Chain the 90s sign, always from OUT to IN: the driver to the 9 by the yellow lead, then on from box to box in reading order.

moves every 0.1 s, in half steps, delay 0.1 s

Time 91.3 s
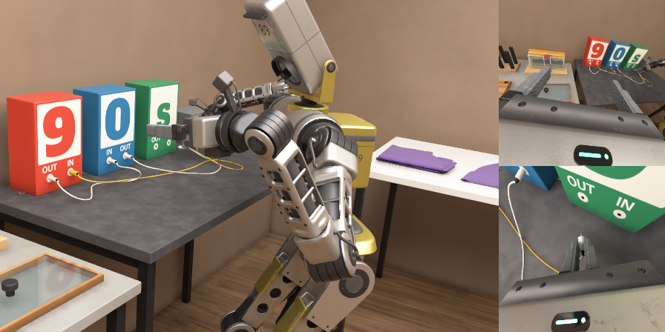C516 R452631747437576488482500598011e550563730 L474556499426516566567502574110e548607484

R496498520500538500500
R494498519500536500500
R493500521501536498500e462446492
R489500521500536500500e450444489
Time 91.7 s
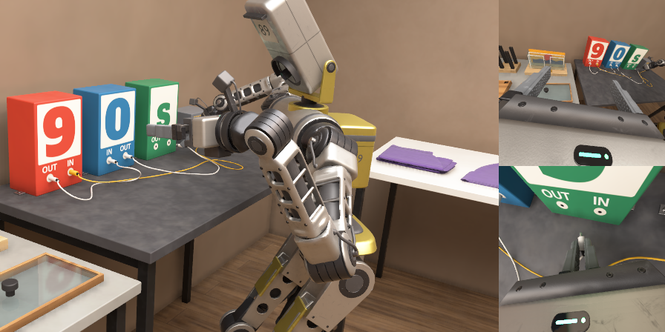C516 R451631752436577507510500599011e545552729 L474556499426516566567502574110e548607484

R488500519500536500500e437440484
R488502519500532500500e426440479
R486506512498524499500e441462486
R487506510497522501500e481504503
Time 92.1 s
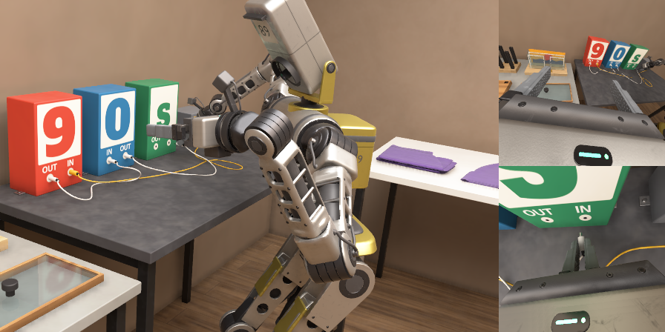C516 R448631756440577522533499594011e531541726 L474556499426516566567502574110e548607484

R487504514499520502500e505526513
R490502513502516501500
R494500508500510500500
R497500503500506500500
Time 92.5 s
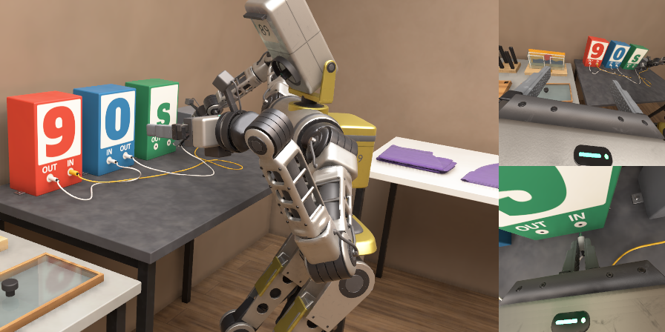C516 R445632758442577529545500589011e532545728 L474556499426516566567502574110e548607484

hold
hold
hold
R493502506
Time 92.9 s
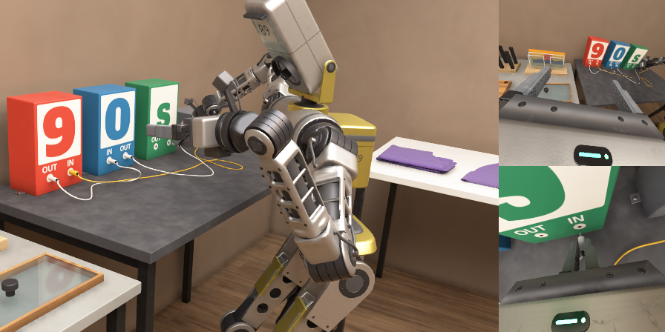C516 R445632758443576530547500589011e532546728 L474556499426516566567502574110e548607484

R485502511
R480502511
R481498509
R483496510
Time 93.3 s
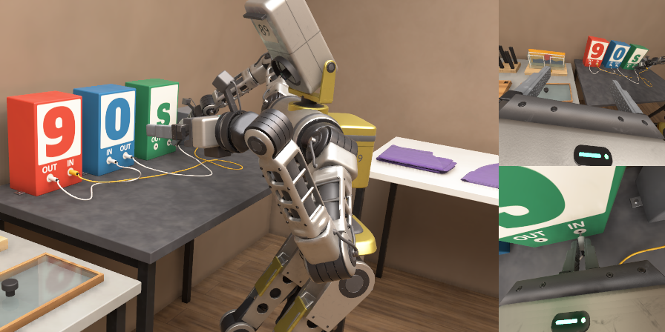C516 R442632760443577530547500589011e529547729 L474556499426516566567502574110e548607484

R479496513
R477496512
R474494515
hold
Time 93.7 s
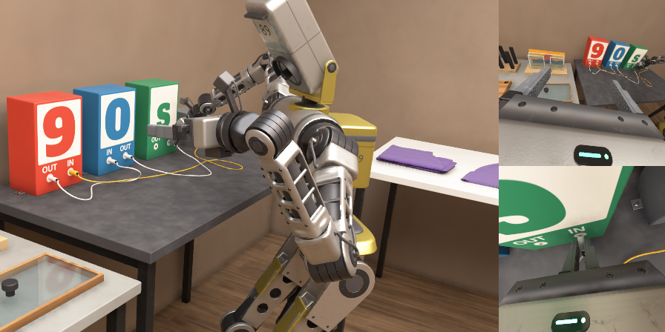C516 R441632761445578529547500588011e527548729 L474556499426516566567502574110e548607484

R483494510502500505500
hold
hold
R491496505
R500498500
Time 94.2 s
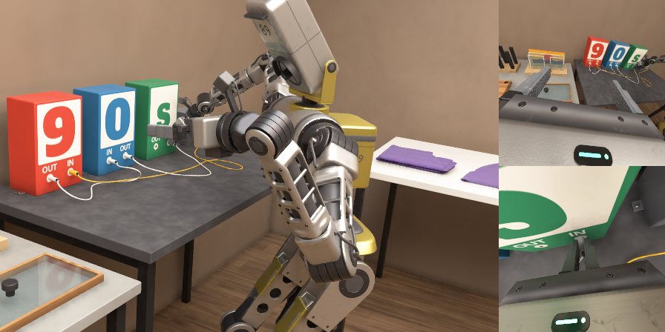C516 R440632761445578529547500588011e527548729 L474556499426516566567502574110e548607484

R501498498
hold
hold
R500500500500500500519
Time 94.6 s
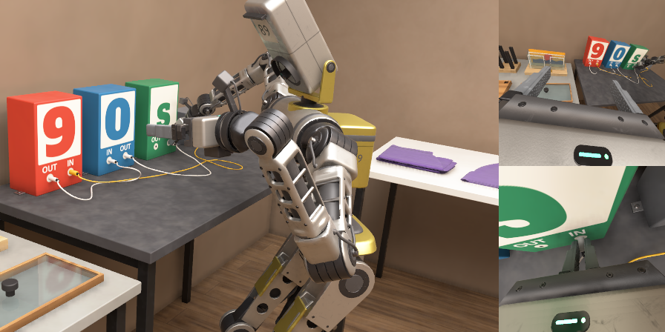C516 R440632761443577530547500588011e528548729 L474556499426516566567502574110e548607484

hold
hold
hold
R503496499
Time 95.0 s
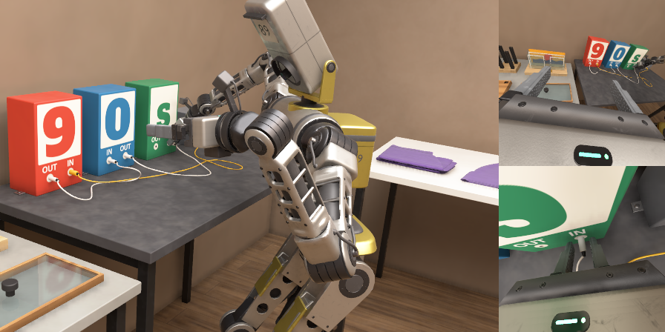C516 R440632761444577530547500588030e528548729 L474556499426516566567502574110e548607484

R514484493
R528470486500500500503
R543454477
R554444471497500497514
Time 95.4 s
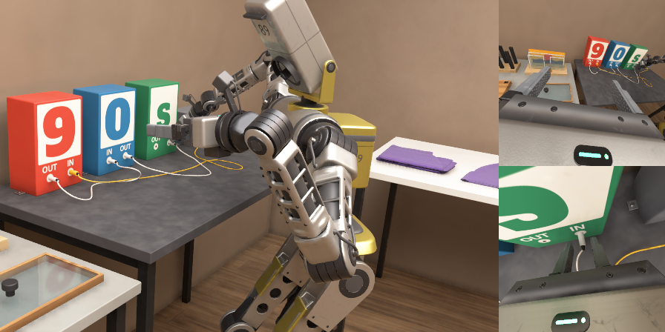C516 R446626758443577530547500588033e533541726 L474556499426516566567502574110e548607484

R564438467495500491500
R571438461495500487516
R575440458491500485500
R571444461489500485507
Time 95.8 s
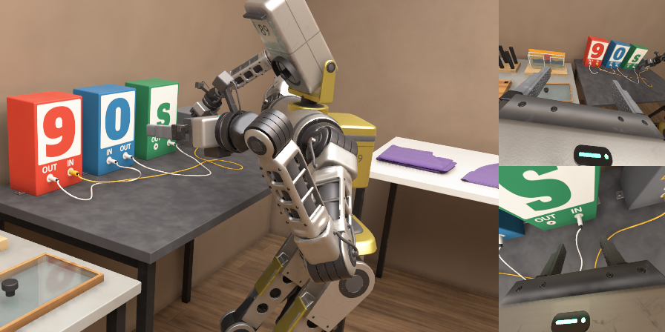C516 R461612750450582527547500588063e547529717 L474556499426516566567502574110e548607484

R557456468493498486500
R540470478496498489500e548506484
R520486489e529512497
Re511508500
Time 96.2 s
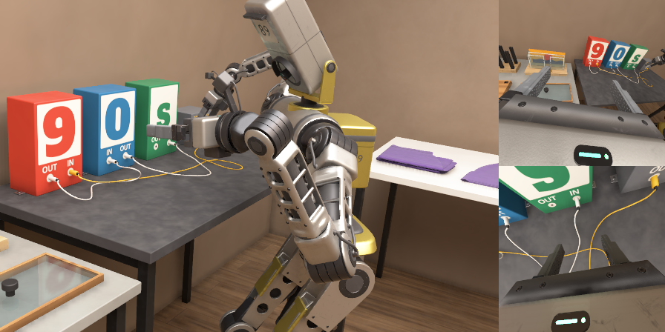C516 R470605745456586524547500588070e558529712 L474556499426516566567502574110e548607484

R500500500498500499500
hold
hold
hold
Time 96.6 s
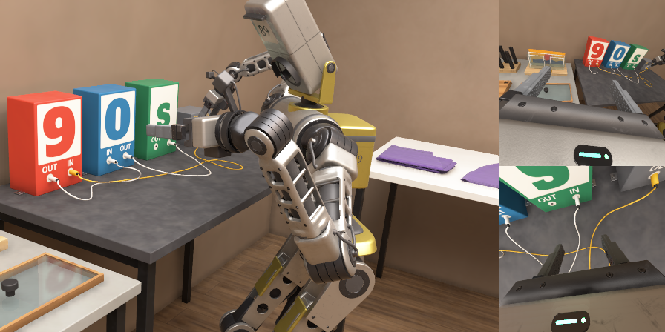C516 R470605745456587523547500588070e558530713 L474556499426516566567502574110e548607484

hold
hold
hold
hold
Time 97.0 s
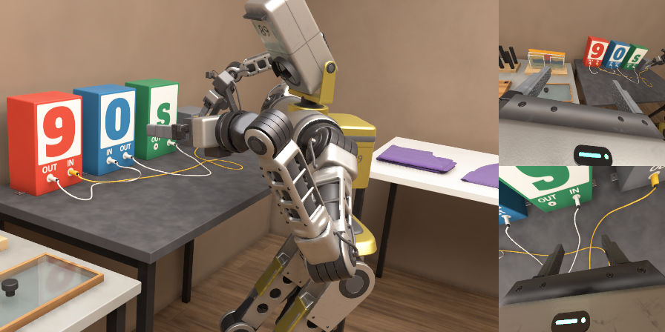C516 R470605745456587523547500588070e558530713 L474556499426516566567502574110e548607484

hold
hold
hold
hold
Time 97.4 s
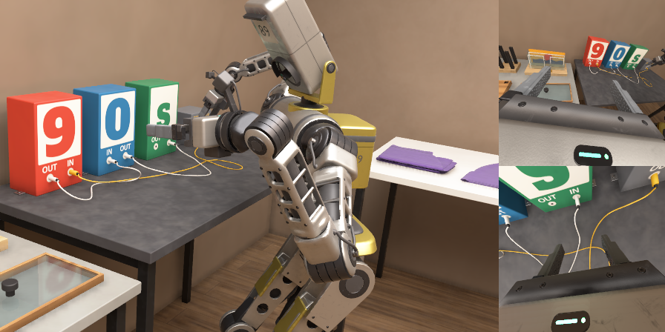C516 R470605745456587523547500588070e558530713 L474556499426516566567502574110e548607484

done
